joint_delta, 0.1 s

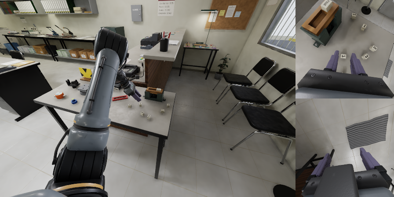R joints 91 0 -109 81 -71 4 -153, 461 46 707, 0 1 -100, -59 -81 -1, 94. L joints 154 38 92 96 70 25 -56, 255 700 929, 56 -10 -82, -18 -98 0, 38. Torso joints 245. Base. Head 77 37. Camera 179 85 1392, 18 78 -61, 97 -22 0

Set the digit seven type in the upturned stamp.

L480510521513481470492500 B500500500
